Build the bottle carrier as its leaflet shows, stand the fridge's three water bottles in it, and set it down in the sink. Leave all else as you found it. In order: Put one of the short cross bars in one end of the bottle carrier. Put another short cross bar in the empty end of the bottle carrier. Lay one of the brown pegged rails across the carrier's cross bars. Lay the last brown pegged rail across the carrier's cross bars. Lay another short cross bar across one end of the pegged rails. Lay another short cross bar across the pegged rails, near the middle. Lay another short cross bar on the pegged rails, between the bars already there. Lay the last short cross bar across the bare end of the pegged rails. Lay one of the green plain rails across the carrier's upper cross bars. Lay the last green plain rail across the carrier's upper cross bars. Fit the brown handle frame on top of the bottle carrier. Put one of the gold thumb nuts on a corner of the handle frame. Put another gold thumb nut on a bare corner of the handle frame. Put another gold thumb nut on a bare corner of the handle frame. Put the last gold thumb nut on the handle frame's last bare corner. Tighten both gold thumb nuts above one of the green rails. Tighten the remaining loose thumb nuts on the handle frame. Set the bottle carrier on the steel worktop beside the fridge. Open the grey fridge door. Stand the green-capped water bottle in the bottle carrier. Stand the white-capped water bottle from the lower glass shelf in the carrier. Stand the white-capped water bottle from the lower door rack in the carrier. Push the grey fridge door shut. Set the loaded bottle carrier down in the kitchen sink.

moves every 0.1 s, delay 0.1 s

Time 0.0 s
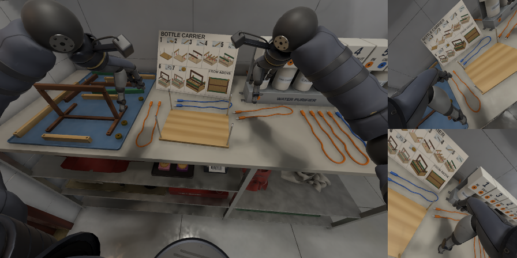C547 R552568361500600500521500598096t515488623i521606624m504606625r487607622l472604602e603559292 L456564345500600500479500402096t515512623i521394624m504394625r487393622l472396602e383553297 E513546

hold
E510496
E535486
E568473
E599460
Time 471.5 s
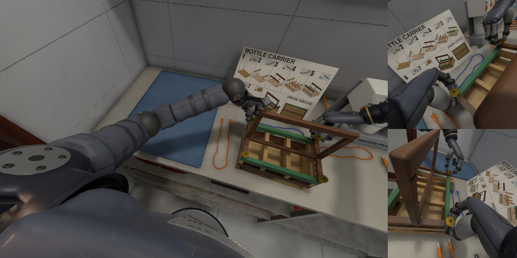C555 R628627330483596479424500564021t515529625i524565626m507564626r490540566l479539559e617580260 L564627352520596481430500428021t515470625i524435626m507435626r490460566l478461559e462601324 E525555

Rt500507498i499497499m500498499 L499501500500502500500t501492497i499504499m500505498r500500498l501500499
R501500499500505500500t501513497i499497499m499498498r500500498l500500498 L500500500500506500500t501488496i499507498m499507497r500500497l501500497
R501500499500513500500i500496499r500500497l501500497 L501500501500513500500
R501500499500524500500m500497498 L501500501500523500500r500500497l501500497
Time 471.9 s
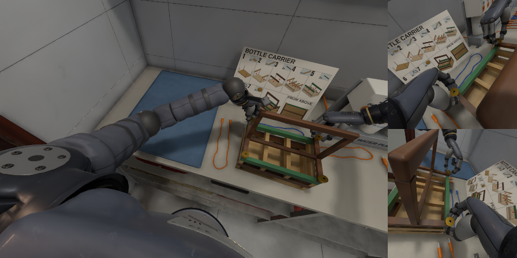C555 R628627330482596480426500567019t515530624i523564626m506562626r490540566l478539559e617581259 L564627352519596480427500432019t516469624i524435626m506435626r490460564l479461558e462600325 E525555

R501500498500537500500r500500497l501501498 L501500502500535500500r500500497
R500500497500545500500i499495498m500496498r500500497l500500498 L502500502500543500500r500500497l500500498
R500500497501549501500t502511497l500500498 L502500502500547500500t499489496r500500497l500500498
R499499498501547501500t503512497i498494498m500495498r499500497l500500498 L502500501500546500500
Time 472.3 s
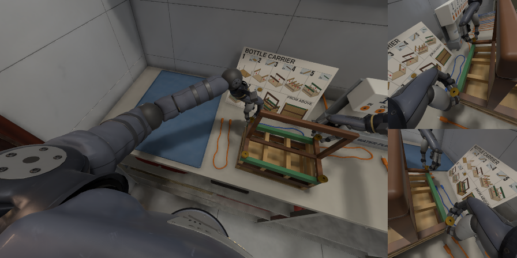C555 R628627329475596490466501594018t514531624i524564626m506562625r491540562l479540555e622592240 L565627352507596473404499471018t516469625i524436625m506436625r490460561l479461555e466594328 E525555

R499499498501541501500i498493498l500501498 L502500501500540499500r500499497l500499498
R498499499501536501500t503512497r500501497l500501498 L502500501500535499500
R498499500501529500500l500501498 L501500501500528500500
R499499501500516500500r500501498 L500499500500516500500t498489497r499499499l500499499
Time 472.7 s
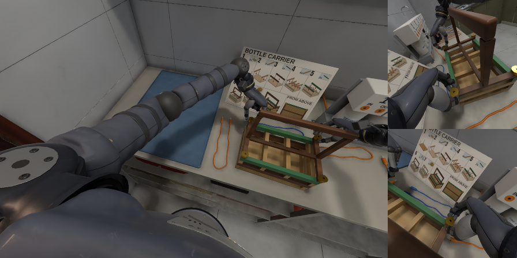C555 R628627329474596508526499596018t514531624i524564625m507562625r490541558l478540553e622598225 L565627353492596473405500530018t516469624i524436625m506436625r491459557l479460552e484583329 E525555

R499499501
R499499501500501501500
R499499501r500501499l500501499 Lm501505498r500499499l500499499
R499499501500500500500
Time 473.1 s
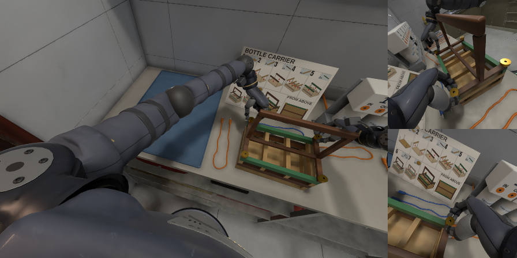C555 R628627329475596512540499592017t514531624i524564625m507562625r490541557l478541551e622599223 L565627352488596474410500543018t515469624i524436625m506436625r490458557l478459551e490578328 E525555

hold
hold
hold
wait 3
R499499500500499500500t502508498i499496499m500497499 L499499499500499500500t500493498i499503499m500503499
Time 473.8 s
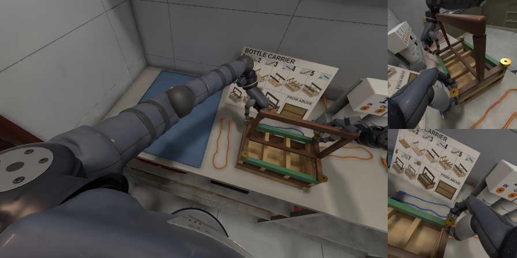C555 R628627329475596512540499592017t514531624i524564625m507562625r490542556l478542551e621599223 L565627352488596475410500543018t515469624i524436625m507436625r490458556l478458551e490578328 E525555

R500499501500496500500t500501500i500499500m500499500 L499499498500496500500t500499500i500501500m500501500
R500499501500491500500t500499500i500501500m500501500 L499499499500491500500t500501500i500499500m500499500
R499499501500484500500t500498500i500503500m500503500 L499499500500484500500t500502500i500497500m500497500
R499500501500472500500t500497500i500504500m500504500e511481511 L498500500500473500500t501503500i500496500m500496500e460522506
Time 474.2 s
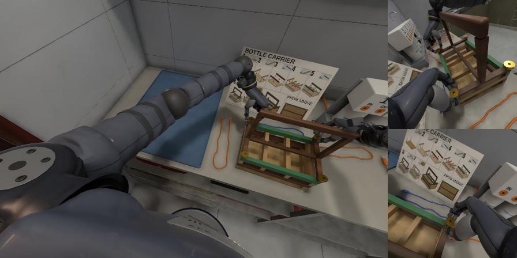C555 R628627329474596509531499595021t514528625i524565625m507563625r490542556l478542551e622598224 L565627352490596474406500534021t514471624i524436625m507434625r490458556l478458551e487581328 E525555

R500501502499461500500t500495500i500505500m500506500r500499502l500499501e512474521 L497500500500463500500t501503500i500496500m500496500
R502500502500456500500i500503500m500505500r500497503l501497503 L496501499500456500500t501503500m500498500
R500499502500452500500t501498500i500501500m500503500r500499506l500499504 L497500498500453500500t500502500r500502503l500501501e461526494
R499500502500453500500r500500504l500499503 L498499498500455499500i500499500r500502506l501502505
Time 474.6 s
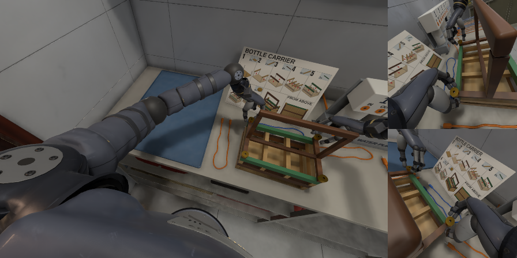C555 R628627330473596493475500597031t514524625i524570625m507569625r490540559l478540553e625590233 L564627352505596473402499480029t515475624i524431625m507430625r490458556l478458551e469590330 E525555

R499500502500457499500r500500503l501499505 L500499498500459499500r500501505l500501504
R499500502500462499500r500500502l501499504 L500500498499464499500r500500503l501501506
R499499501500476500500r500500502l501500504 L499499499499476500500r500500502
R500499500500490500500r500500502l500500502 L499499500500490500500r500500502l501501504
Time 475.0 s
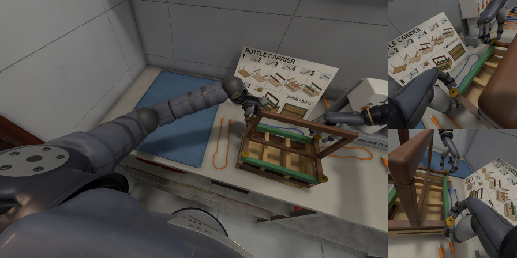C555 R627627330482596480425500566031t515524625i523569625m507570625r490540563l479539558e619581256 L564627351519596480428500431030t515475624i524431625m507430625r490459562l479460557e461598326 E525555

R501501498r500500502 L500499500r500500502l500500502
Rr500500502 Lr500500502l500500501
Lr500500502
hold
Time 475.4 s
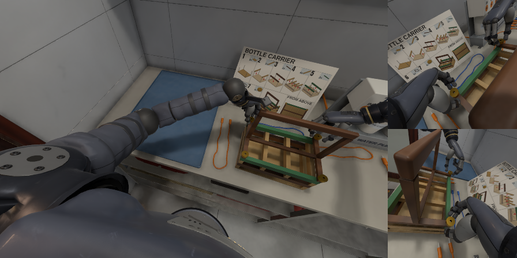C555 R627627330483596479423500563031t515524625i523569625m507570625r490540565l479539559e617578260 L564626352520596481431500428030t515475624i524431625m507430625r490460565l479461559e461599326 E525555

Lr500500501
L500501500
hold
L500501499
